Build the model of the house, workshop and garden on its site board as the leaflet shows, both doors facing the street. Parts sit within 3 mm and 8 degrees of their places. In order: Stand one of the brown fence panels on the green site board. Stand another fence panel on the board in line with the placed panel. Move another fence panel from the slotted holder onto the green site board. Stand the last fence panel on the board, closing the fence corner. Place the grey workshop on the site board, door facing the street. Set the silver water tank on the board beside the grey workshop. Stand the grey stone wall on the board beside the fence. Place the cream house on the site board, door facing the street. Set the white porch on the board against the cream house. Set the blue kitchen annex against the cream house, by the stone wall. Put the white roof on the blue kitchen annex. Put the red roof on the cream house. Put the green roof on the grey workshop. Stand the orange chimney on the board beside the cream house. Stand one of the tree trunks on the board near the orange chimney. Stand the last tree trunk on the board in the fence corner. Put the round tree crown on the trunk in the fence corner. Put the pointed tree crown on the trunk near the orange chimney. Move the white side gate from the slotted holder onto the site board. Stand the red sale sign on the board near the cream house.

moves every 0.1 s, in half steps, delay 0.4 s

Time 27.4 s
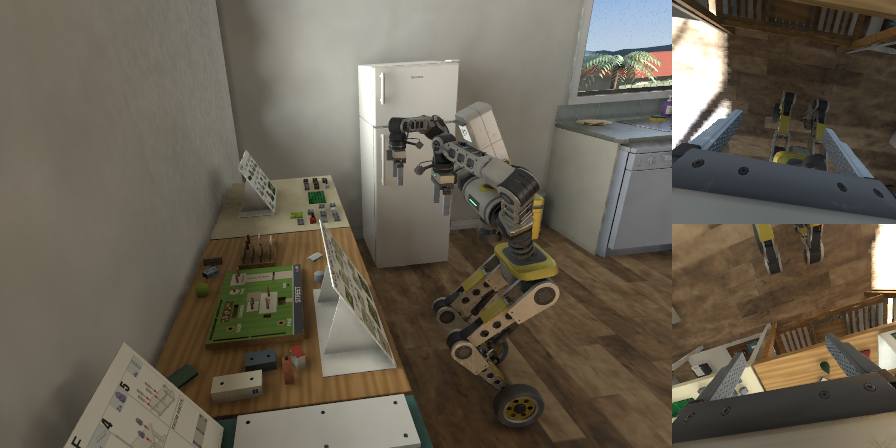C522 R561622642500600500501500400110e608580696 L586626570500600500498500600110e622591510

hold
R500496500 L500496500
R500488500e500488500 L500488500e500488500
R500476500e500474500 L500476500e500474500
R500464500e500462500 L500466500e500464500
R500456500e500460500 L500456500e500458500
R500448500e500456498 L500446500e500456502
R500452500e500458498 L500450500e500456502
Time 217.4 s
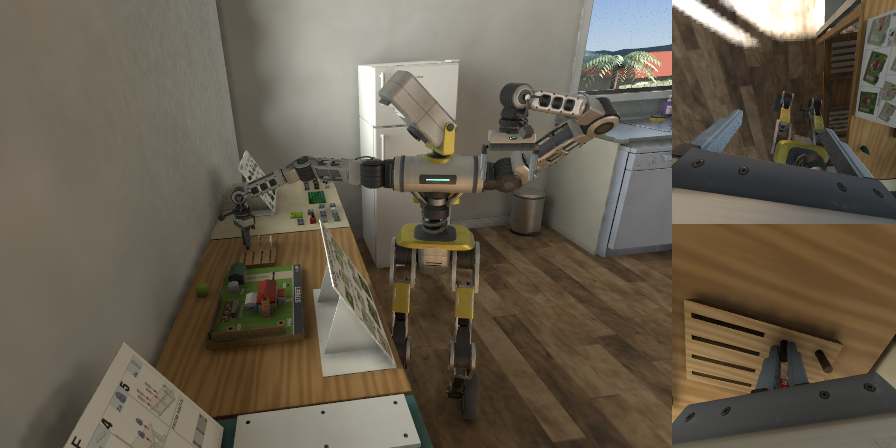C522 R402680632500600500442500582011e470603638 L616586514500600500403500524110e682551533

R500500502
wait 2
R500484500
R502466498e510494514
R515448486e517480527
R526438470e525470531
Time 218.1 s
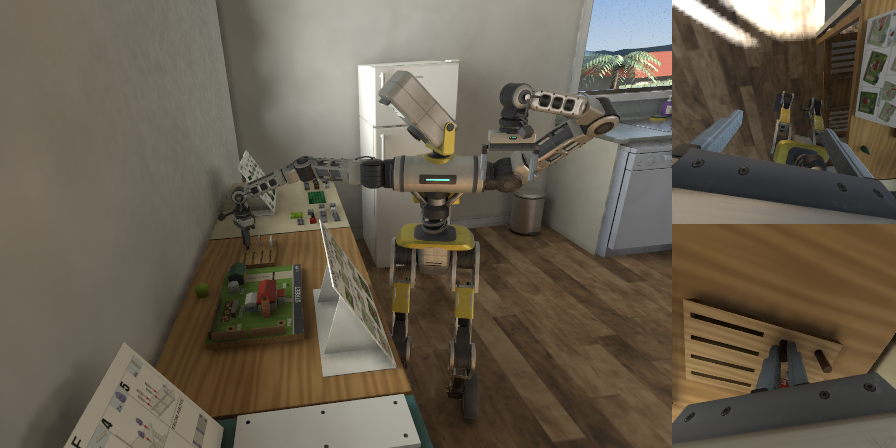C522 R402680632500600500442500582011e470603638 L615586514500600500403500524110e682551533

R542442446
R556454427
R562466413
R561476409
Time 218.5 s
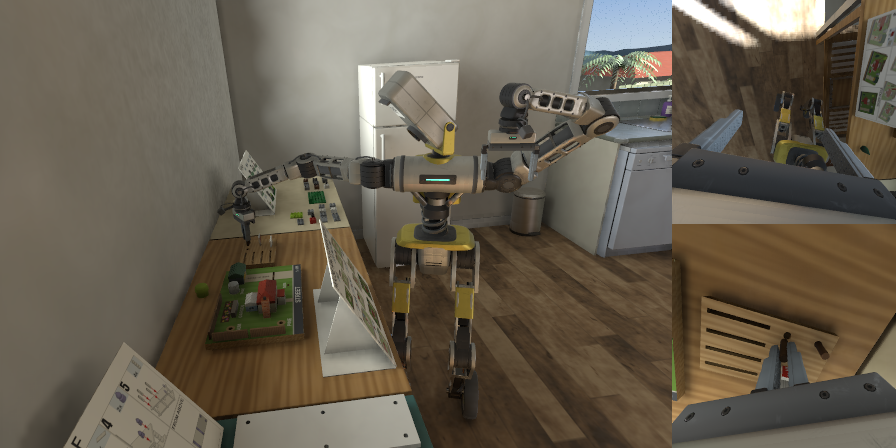C522 R404672630500600500442500582011e472601641 L615586514500600500403500524110e682551533

R559484405e502492500
R557486405e497498495
R554490402e485502483
R552492400
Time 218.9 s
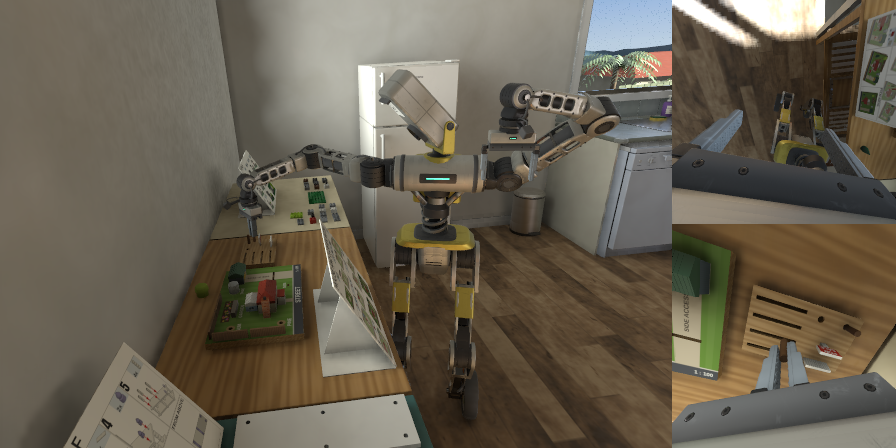C522 R415662614499600501442499582011e478594647 L616586514500600500403500524110e682550533

R549494397
R546496399
R542498398
R541500396
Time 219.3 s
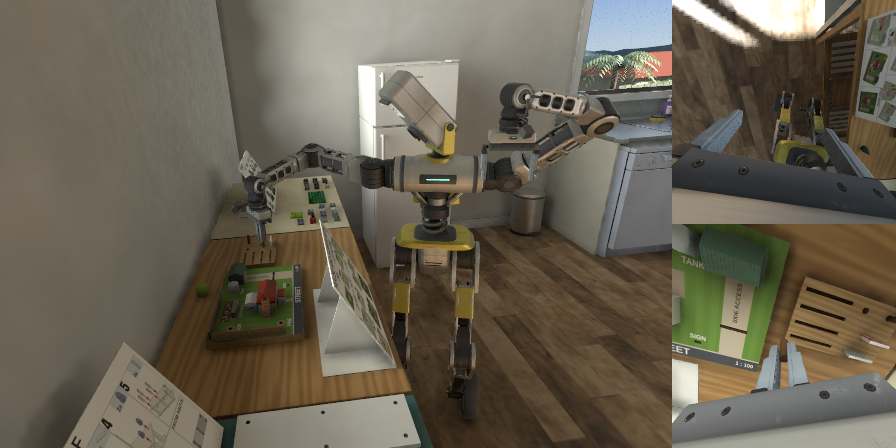C522 R427660593500600500442500582011e477593646 L616586514500600500403500524110e682551533

R539502395
R537504395
R533504394
R529506391
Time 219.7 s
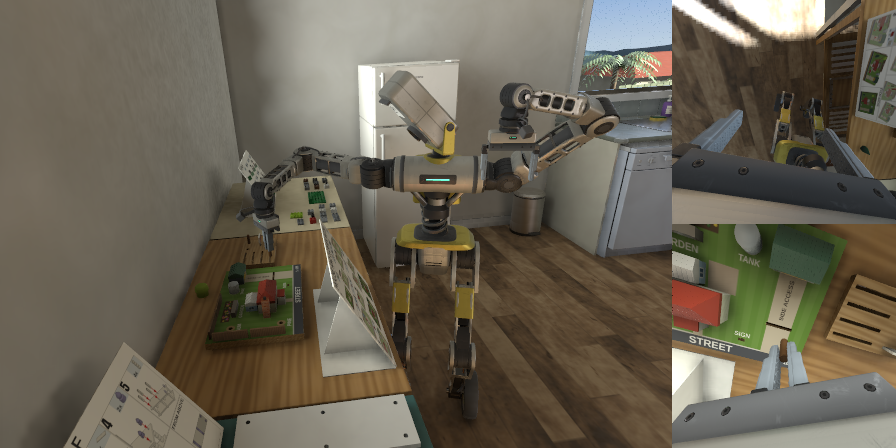C522 R437659571500600500442500582011e470593637 L616586514500600500403500524110e682551534

R527510393
R525512393
R521514392e489522399
R517518391e498516394
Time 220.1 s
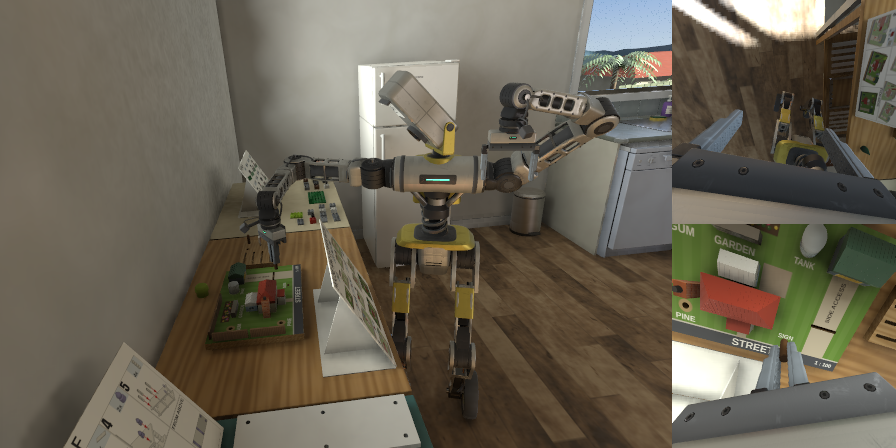C522 R445659548500600500442500582011e461597620 L615586514500600500403500524110e682551534

R515524393
R512534399
R507540416
R503544438
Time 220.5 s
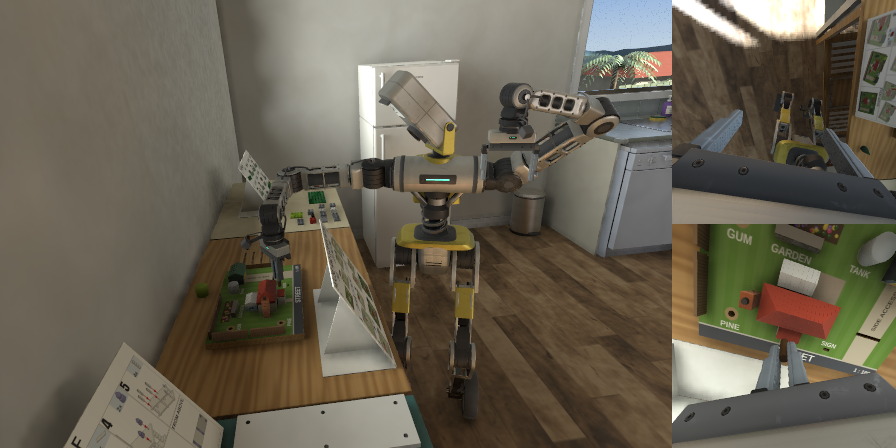C522 R450662524500600500442500582011e458603598 L615586514500600500403500524110e682551534

R500540464
R498530486
R496516497
R498506500
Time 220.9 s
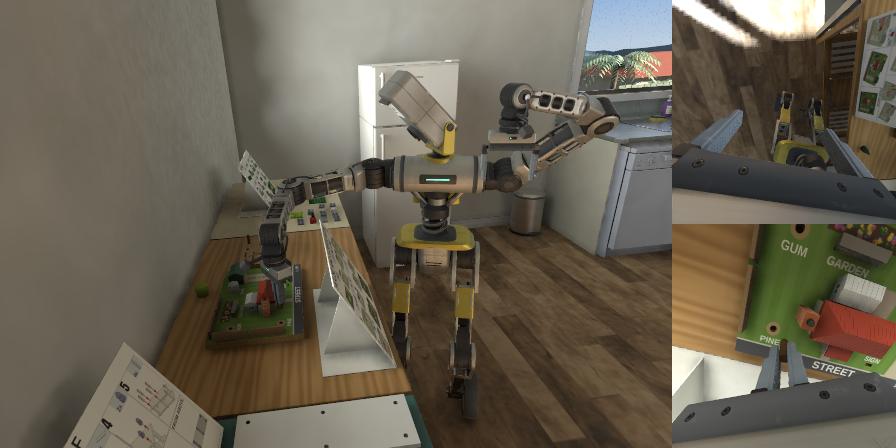C522 R452670504500600501442500582011e460607577 L616586514500600500403500524110e682551534

hold
hold
R500508500
R500516500
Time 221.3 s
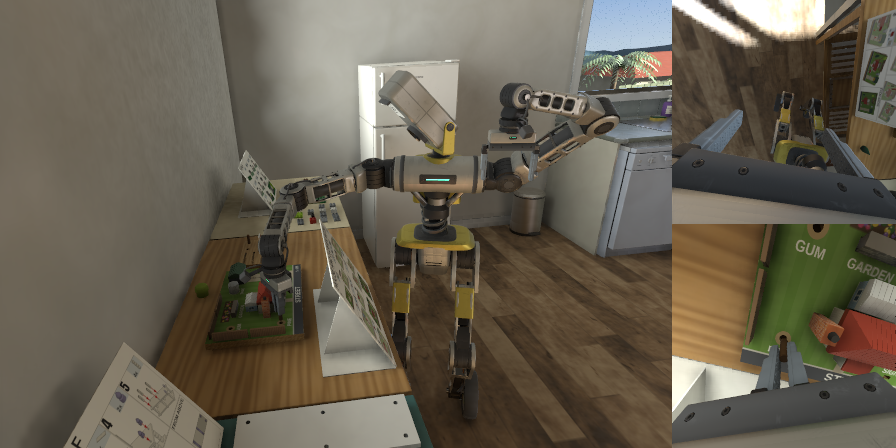C522 R452675501500600500442500582011e463610571 L615586514500600500403500524110e682551534

R500518500
R500514500
R500512500
R498512500
R498510500
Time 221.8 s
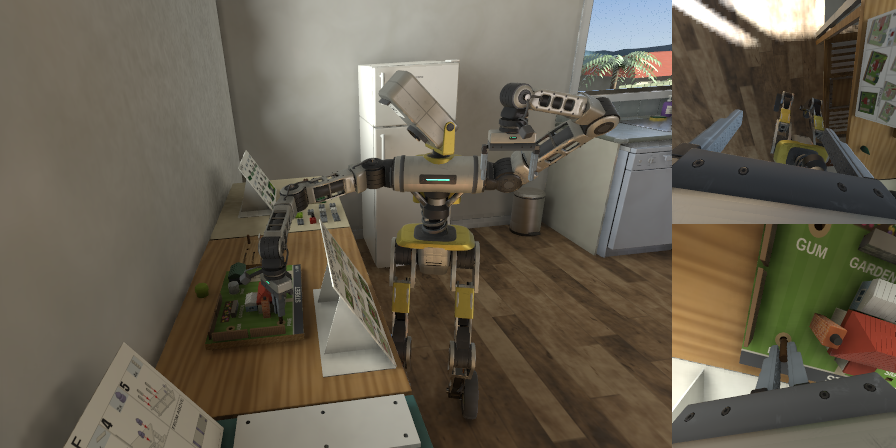C522 R452677500500600500442500582011e463611571 L616586514500600500403500524110e682551533

R500506500
hold
hold
R500500500500500500511
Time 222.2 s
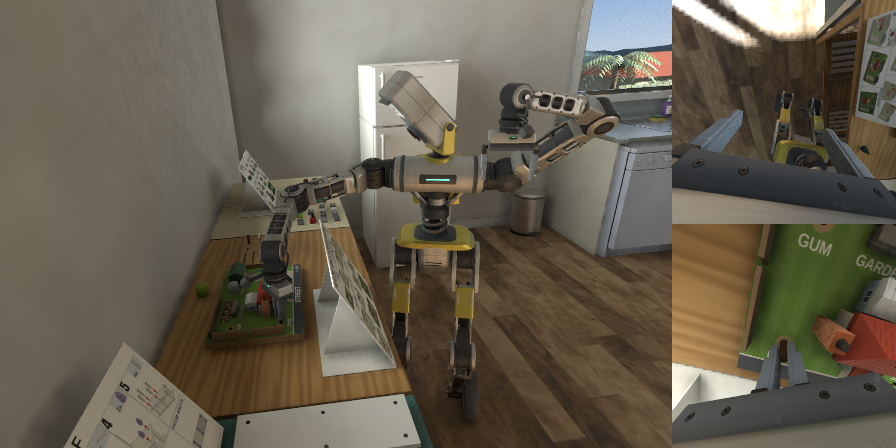C522 R452680500500600500442500582011e463612570 L616586514500600500403500524110e682551533

hold
hold
hold
R500498500
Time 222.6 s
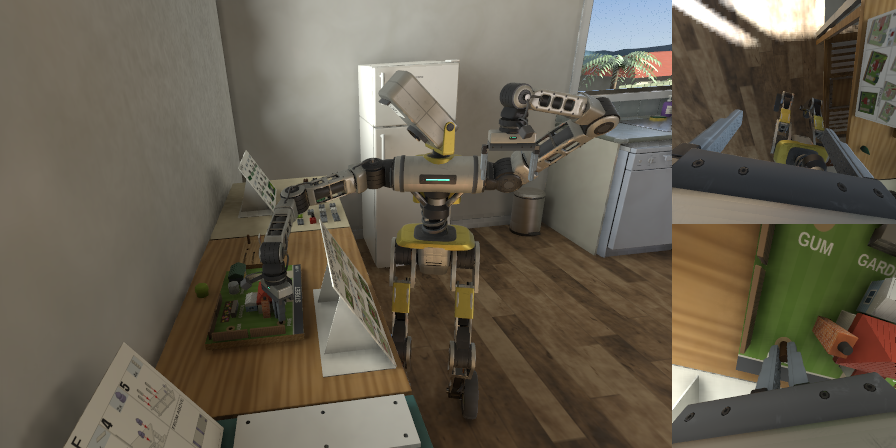C522 R452680500500600500442500582011e463612570 L616586514500600500403500524110e682551533

R500484500
R500466502
R496446511
R491434527
R480442557500500502500
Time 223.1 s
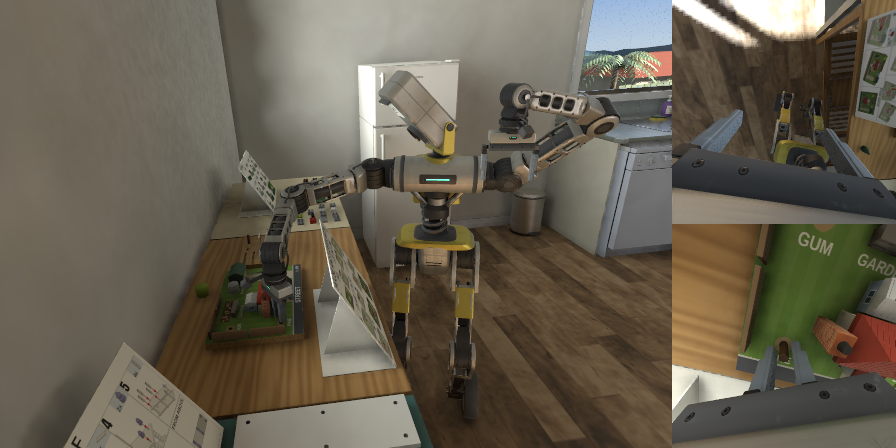C522 R452680500500600500442500582022e463612570 L615586514500600500403500524110e682551533

R469460586497500504500
R464474599497500506500
R463482603497498506500
R463488603497498506500
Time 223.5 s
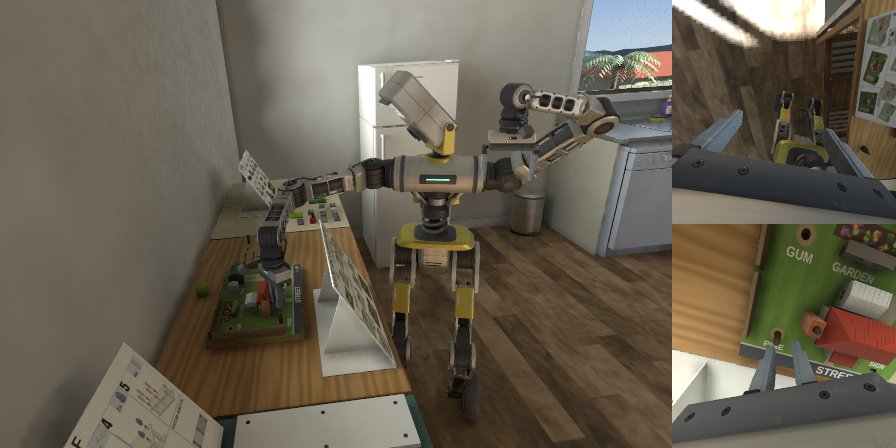C522 R451668504500600500442500582022e461608574 L616586514500600500403500524110e682551533

R462490603495500505503
R462494603495500505500
R463496603497500506504
R463498603497500506500e528480592
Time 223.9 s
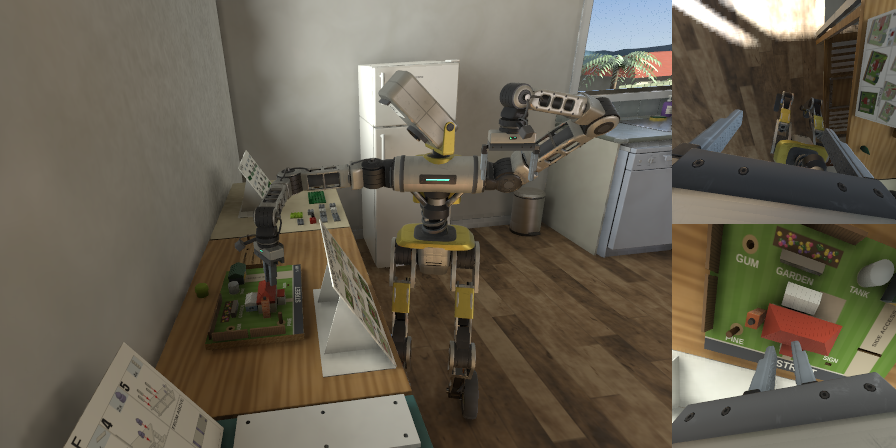C522 R443663526495600497442500581022e458604596 L616586514500600500403500524110e682551533

R463498603497500506500
R463498603495500505500
R462500603497500506500
R462500603497500506500
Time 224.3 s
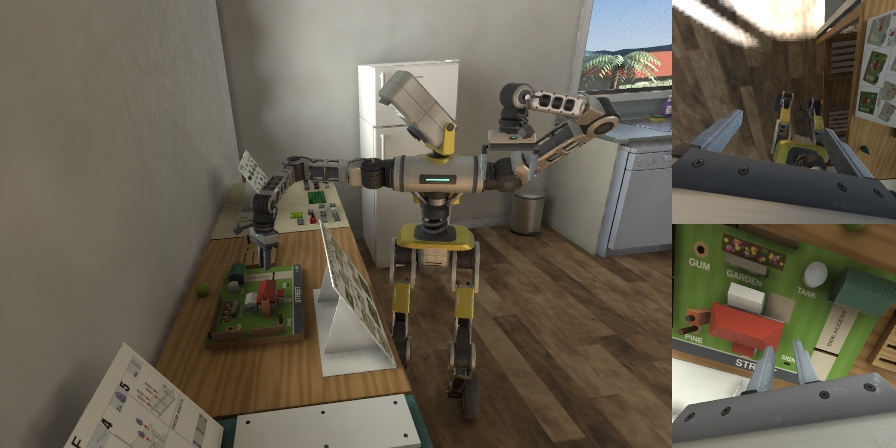C522 R435661549491599494442500581026e461598618 L616586514500600500403500524110e682551533

R462500603495500507503e546494563
R463502603495500507500
R463504603497500506500
R463504603497502506500
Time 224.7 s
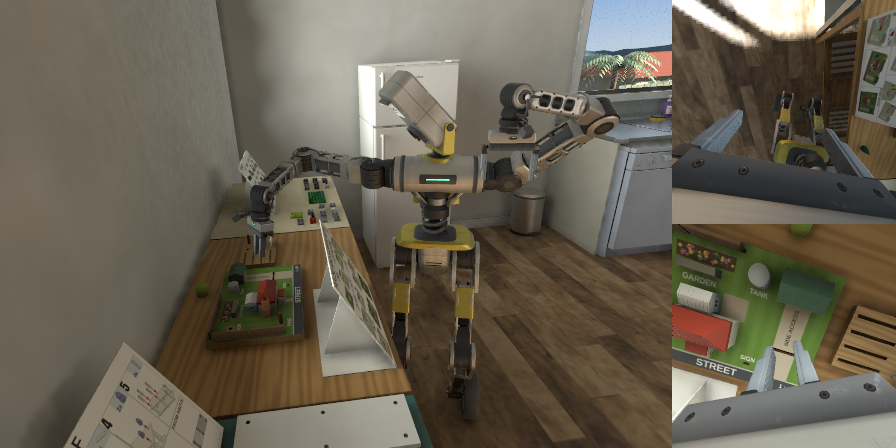C522 R426661571486599490442500581026e469594636 L616586514500600500403500524110e682551533

R462504603495502507500e538510537
R462506603495500507500e535518533
R463508603497500506500e530516526
R463510603497500506500e519522518
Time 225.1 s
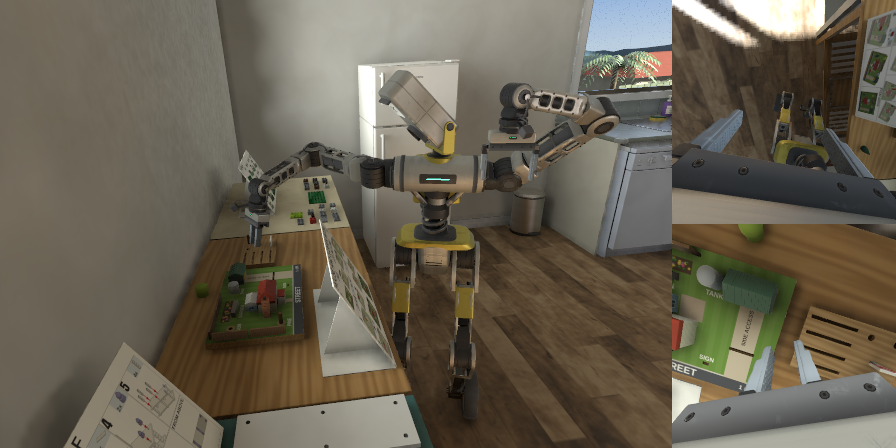C522 R418661594482597487442500581029e479592648 L616586514500600500403500524110e682550533

R462510601497500508500
R464514601497500508500
R465516597497500506500
R471522586497500504500
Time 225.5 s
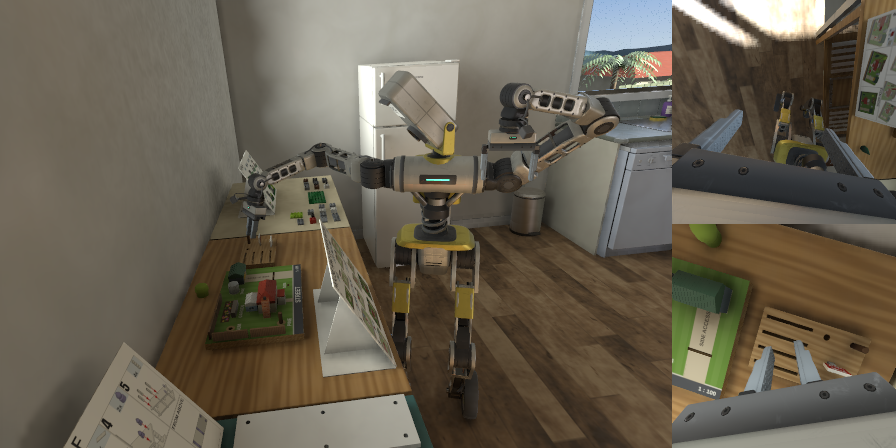C522 R410663616477596483442500582029e486595655 L616586514500600500403500524110e682551534

R476526567
R484524542500500502500
R492520521
R496512509
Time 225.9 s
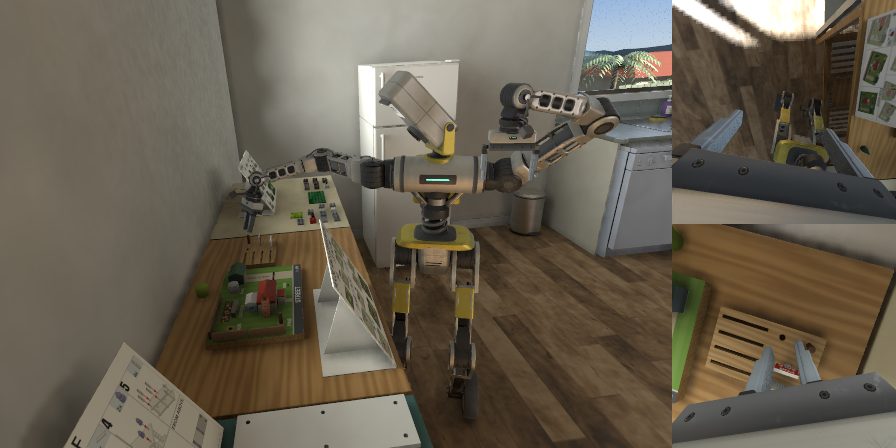C522 R402666638473594480442500582029e488601657 L616586514500600500403500524110e682551534

hold
hold
hold
R500512500
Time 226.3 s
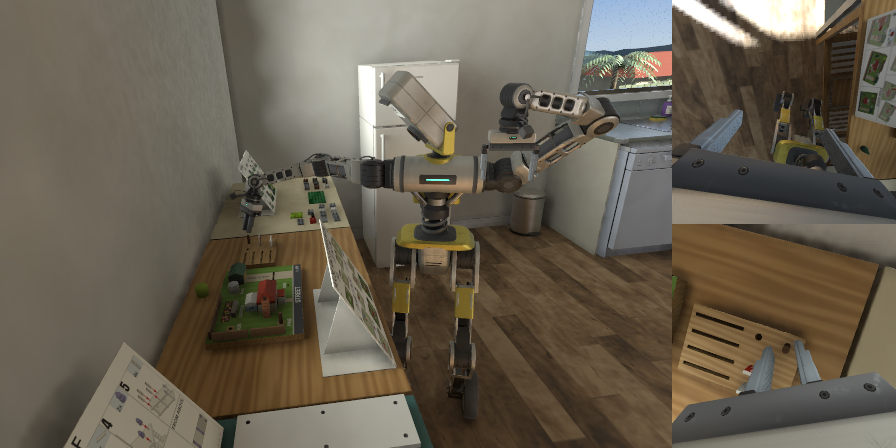C522 R400671646472594480442501581029e486605655 L616586514500600500403500524110e682551534

R500524500
R500528500
R500526500
R500522500
R500516500
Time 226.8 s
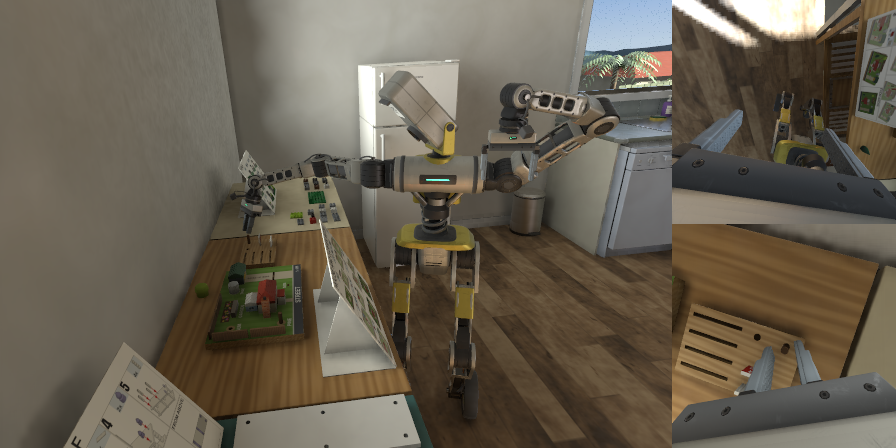C522 R400672646472594480442500581029e485606654 L616586514500600500403500524110e682551534

R502510500
R502506500
hold
hold
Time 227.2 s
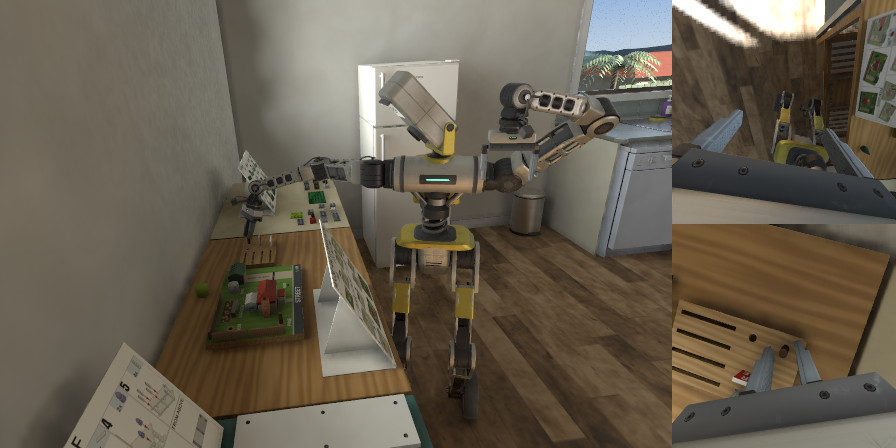C522 R400678646472594480442500581029e485609653 L616586514500600500403500524110e682551534

R500500500500500500471
hold
hold
hold
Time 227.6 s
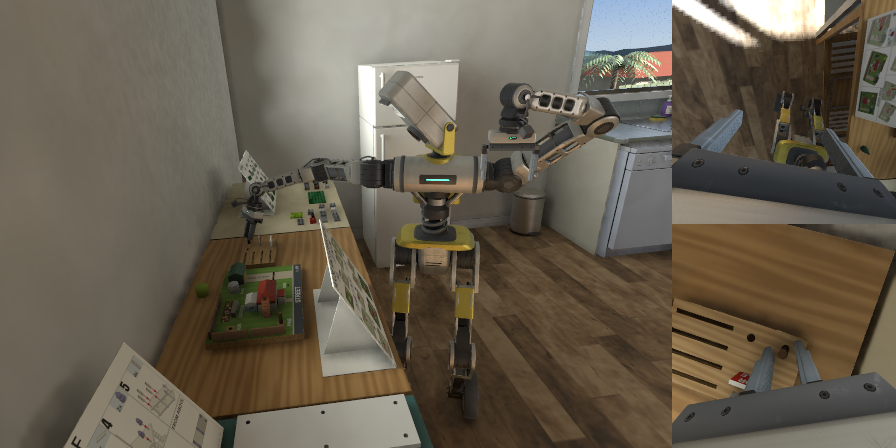C522 R400679646472594480442500581029e485610653 L616586514500600500403500524110e682551534

hold
hold
R500484500e506500503
R498466498
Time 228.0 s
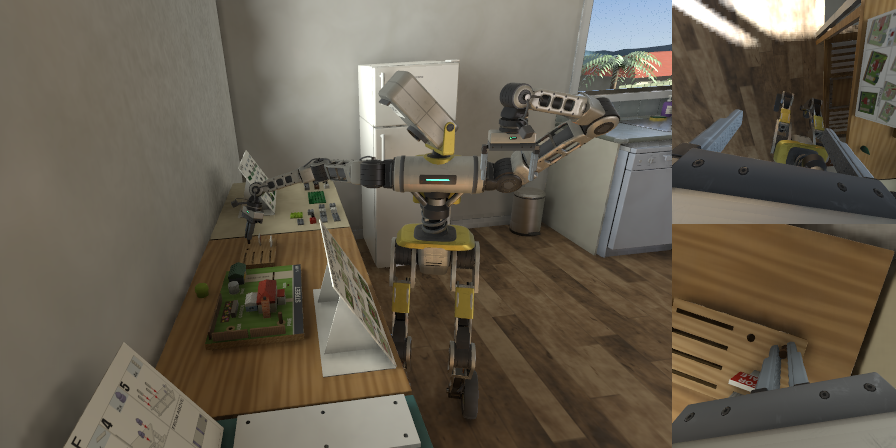C522 R400679646472594480442500581011e485610653 L616586514500600500403500524110e682551534

R501450484
R505440462
R508442434
R509454412
R510466400
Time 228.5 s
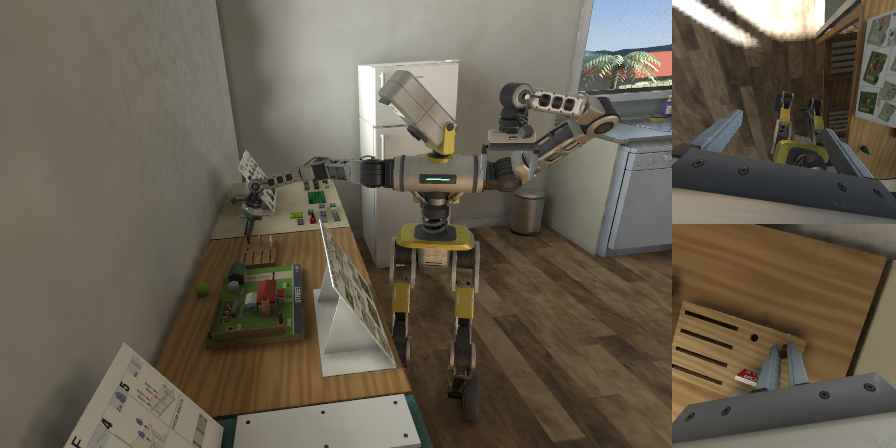C522 R400675646472594480442500582011e485609654 L615586514500600500403500524110e682550533

R509476394e484480487
R511482392e482488485
R511484392e474486477
R511488392e470486472
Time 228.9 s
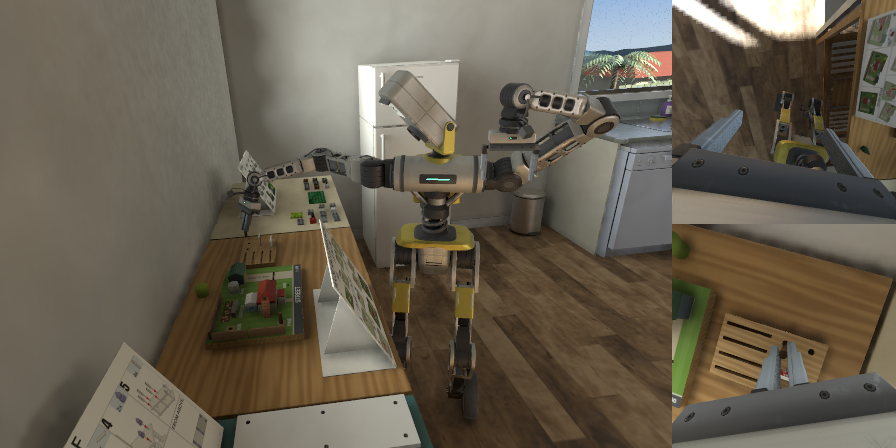C522 R401663630472594480442500582011e487600655 L616586514500600500403500524110e682550533

R511492392e467492468
R509492392e462496461
R511496392e459498454
R511498392e462502453
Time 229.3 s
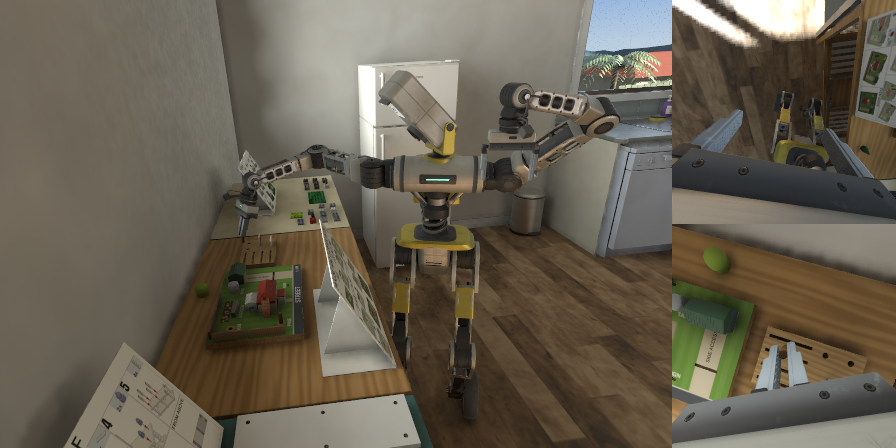C522 R404659607472594480442500582011e483596652 L616586514500600500403500524110e682550534

R511496392e459508446
R511498392
R509500390
R509504392
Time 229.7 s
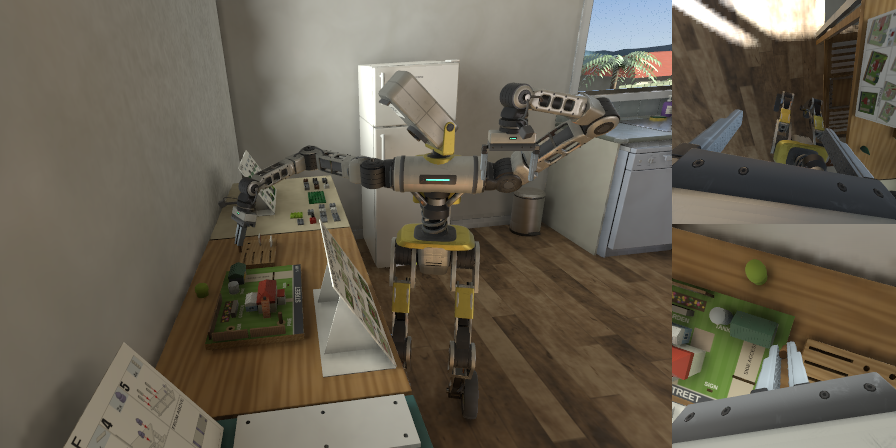C522 R406658583472594480442500582011e475595644 L616586514500600500403500524110e682551533

R511504394
R511506392
R511506392
R511510392
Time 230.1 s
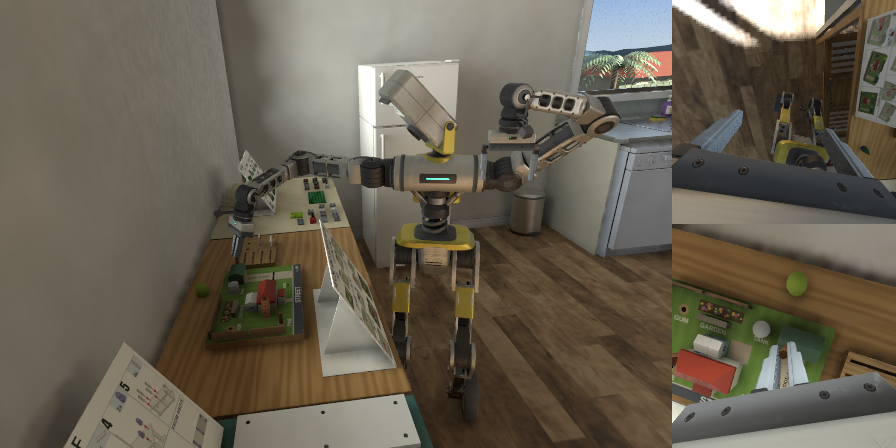C522 R408658559472594480442500582011e466596631 L615586514500600500403500524110e682550533

R511512392
R511514392
R511518394
R510524396
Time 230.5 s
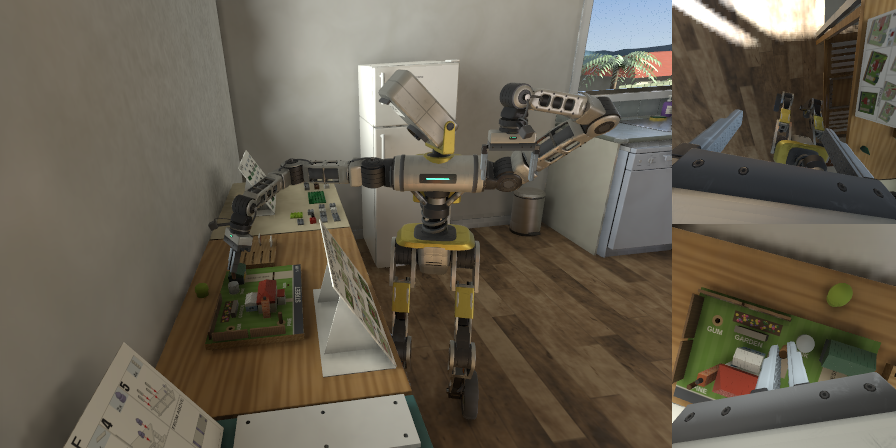C522 R410659536472594480442500581011e459599613 L615586514500600500403500524110e682550533

R509532402
R506538420
R504542442
R502536468
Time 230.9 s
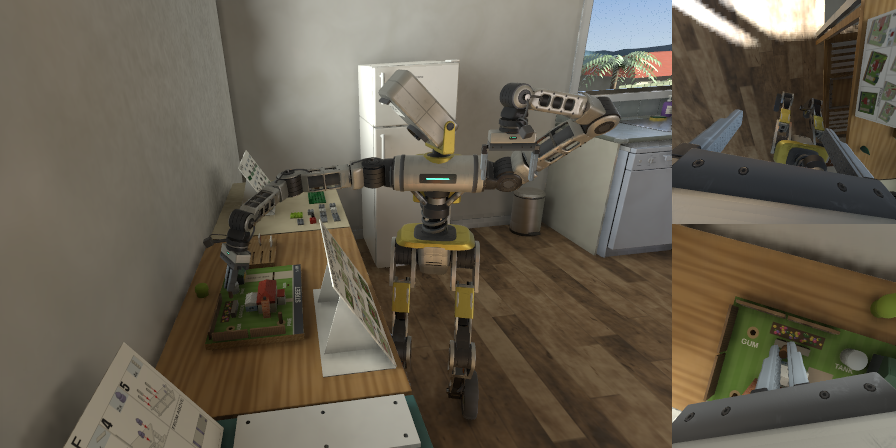C522 R413663513473594480442500582011e458604592 L615586514500600500403500524110e682550533

R500528486
R501514496
R500504500
hold
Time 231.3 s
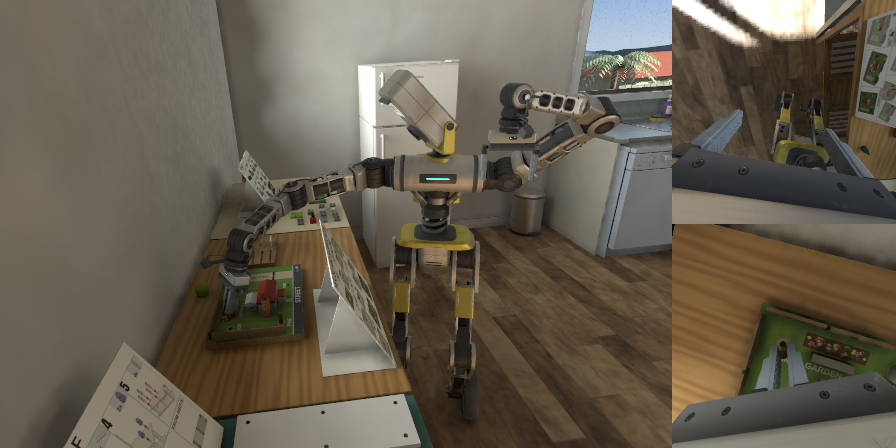C522 R414671497472594480442500582011e462609572 L616586514500600500403500524110e682550533

hold
R500510500
R500518500
R500518500
R500514500
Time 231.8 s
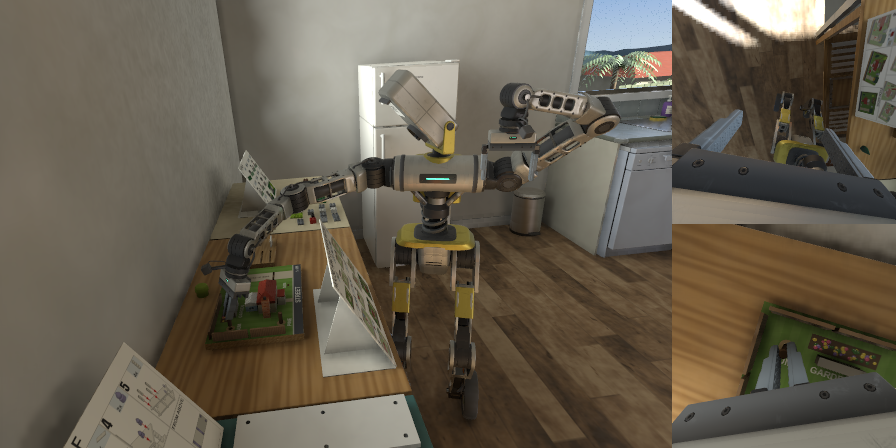C522 R414674496472594480442500581011e463611570 L616586514500600500403500524110e682550533

R500512500
R500510500
R500508500
R500508500
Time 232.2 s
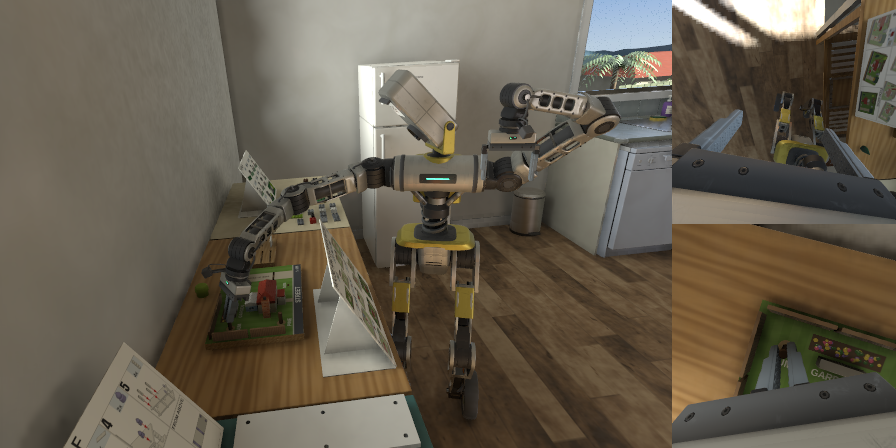C522 R414677496472594480442500582011e464612569 L615586514500600500403500524110e682550533

hold
hold
R500500502502500498511
hold
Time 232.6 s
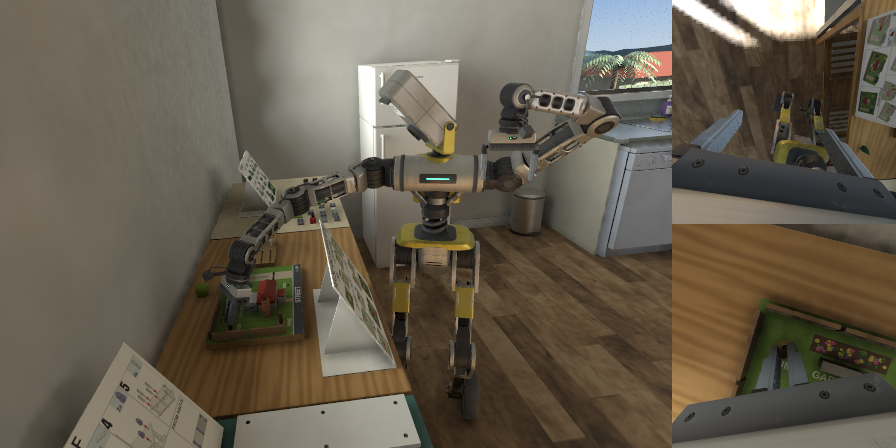C522 R414679496472594480442500581011e464613569 L615586514500600500403500524110e682550533

R500500500500500500500
hold
R500498500
R500486500
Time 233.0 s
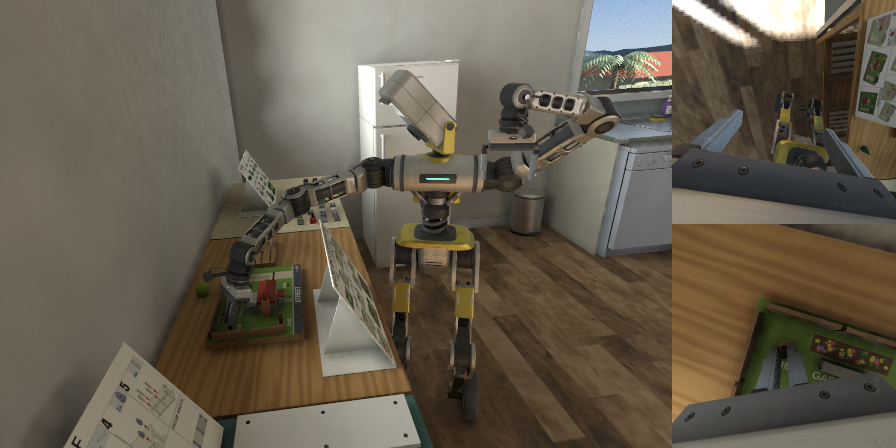C522 R414680496472594481442500582014e464613568 L616586514500600500403500524110e682550533

R500470502
R492454511
R481448525500502502500
R465464551497506504500
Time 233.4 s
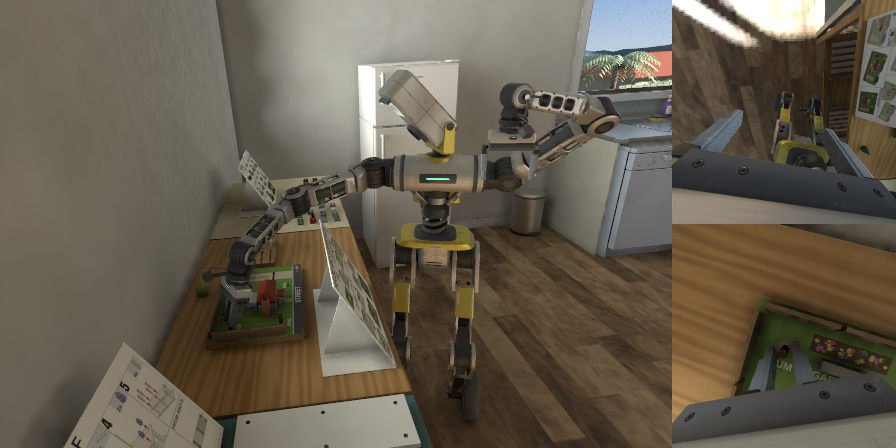C522 R414679496472594481442500582022e464613568 L616586514500600500403500524110e682550533

R450484574495510505504
R442498587495510505500
R440502589495510505520
R440506587497512508500
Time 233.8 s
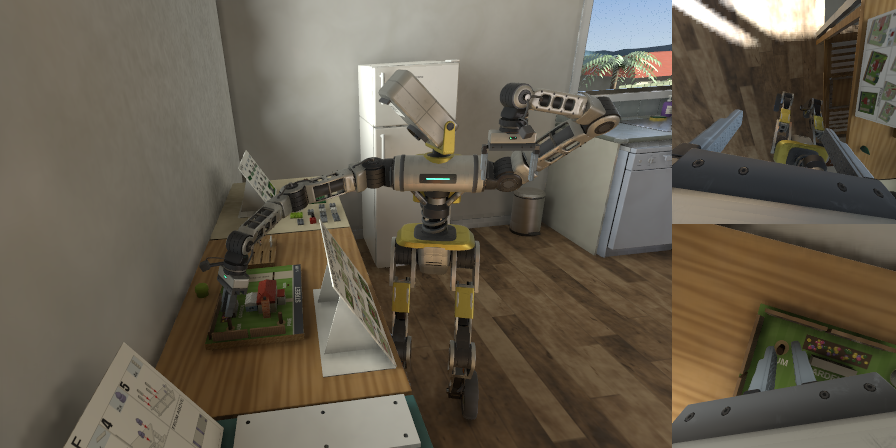C522 R412671499472594481442499582022e462609572 L616586514500600500403500524110e682550533

R440506587497512508516
R440506587497512508500
R440508587497512508511
R442508587497510508500
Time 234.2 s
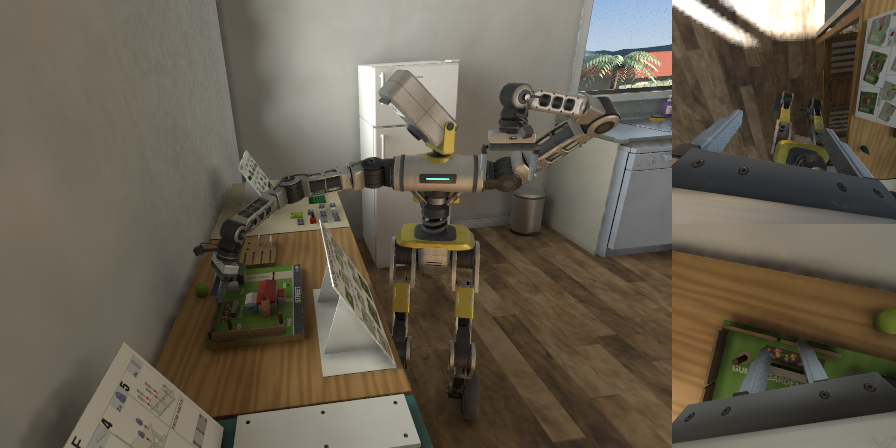C522 R401669516466592480449500586042e458607587 L615586514500600500403500524110e682550533

R445508584497510508500
R451510573497510506500
R459512558497506506500
R473512538499504504500
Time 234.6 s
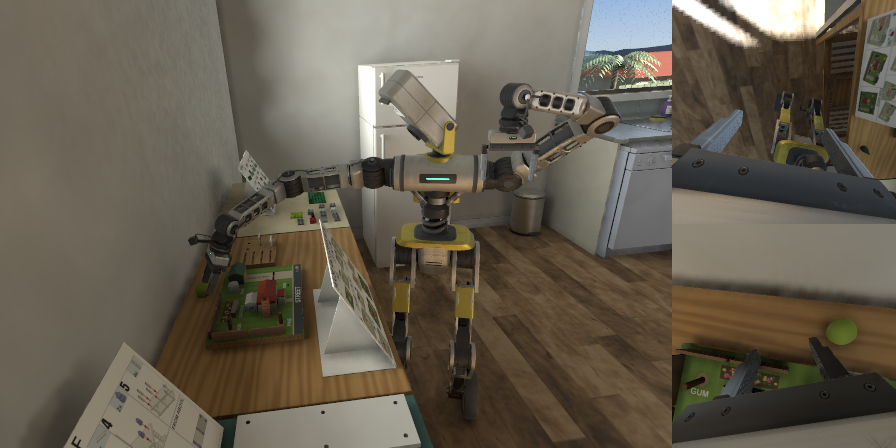C522 R387670535459589481457500590069e458606598 L616586514500600500403500524110e682550533

R486510524
R494508509
hold
hold
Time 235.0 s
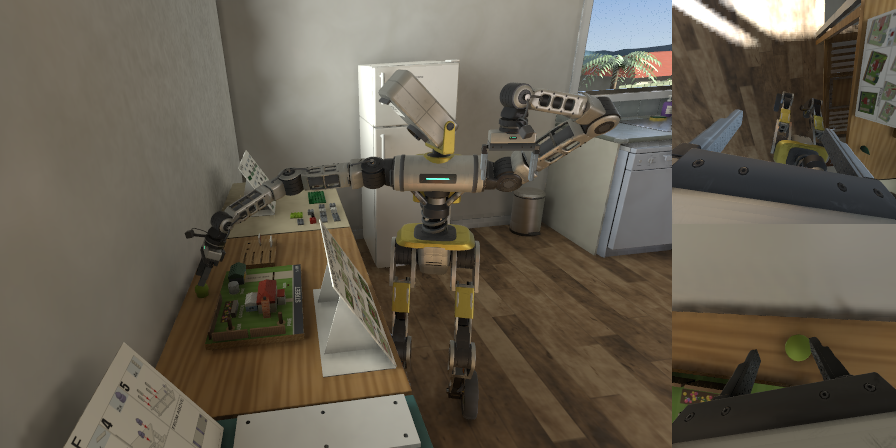C522 R377673551454587481463500593069e458605603 L615586514500600500403500524110e682550533

hold
R500516498
R500532498
R502540500
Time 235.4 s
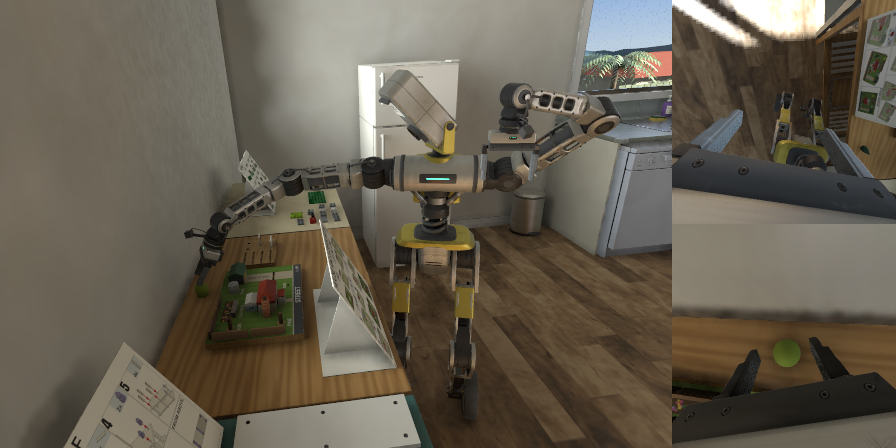C522 R375674554453586482463500593069e458606602 L615586514500600500403500524110e682550533

R500538502
R500532500
R500526498
R500516500
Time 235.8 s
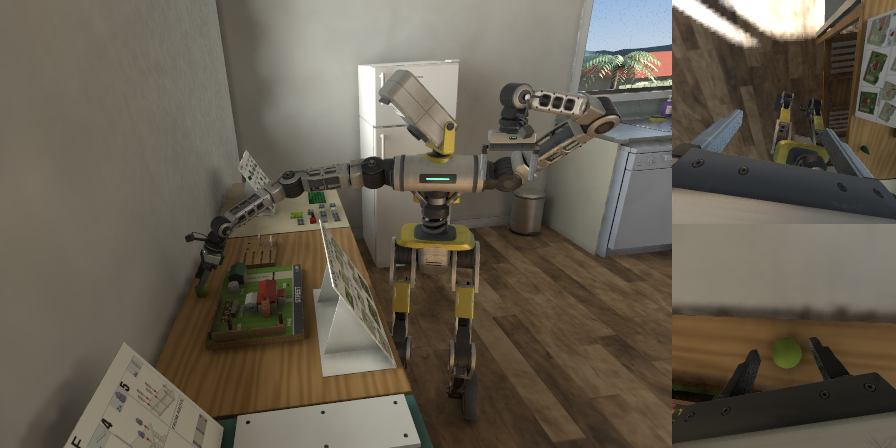C522 R375679554453587482464500593069e458607601 L615586514500600500403500524110e682550533

R500508500
hold
R500500500
R500500500500500500460
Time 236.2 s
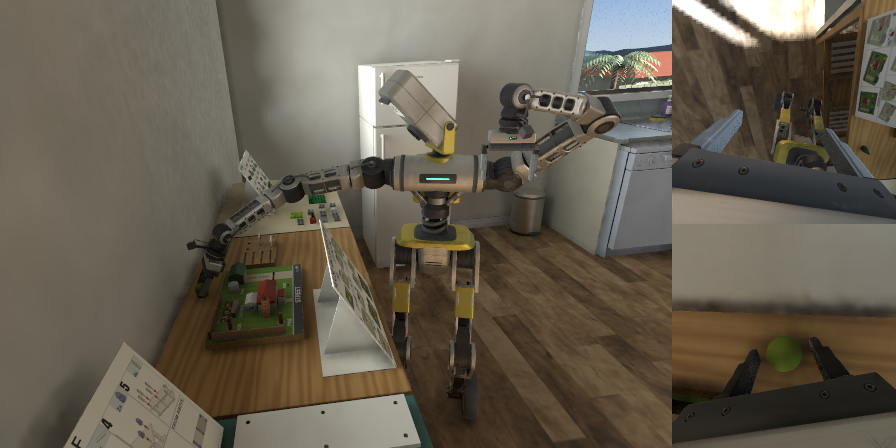C522 R375685554453587482463500593069e458610598 L615586514500600500403500524110e682550533

R500500500500500500460
R500500500500500500460
R500502500500500500490
R500500500500500500490
R500500500500500500490
